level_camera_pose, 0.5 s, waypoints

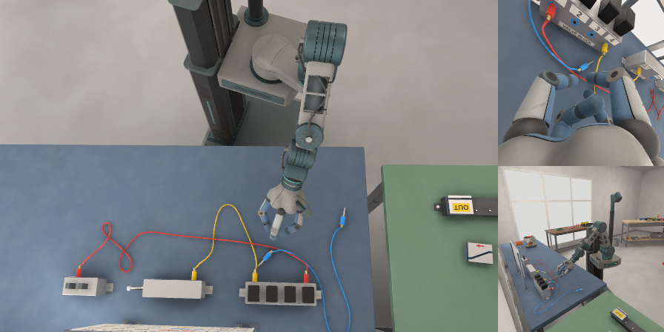R 21 1221 189, -26 70 -66, -93 1 37, 21, tips 0 -20 158, 26 0 158, 0 20 157, 24 0 99. Base. Camera 1292, -5 95 30, 100 5 0
R505805297474570434407501537021t500500500i500500500m500500500r500500500 B500500500

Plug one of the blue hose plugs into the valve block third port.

R508808291452570447426500568021r500500501
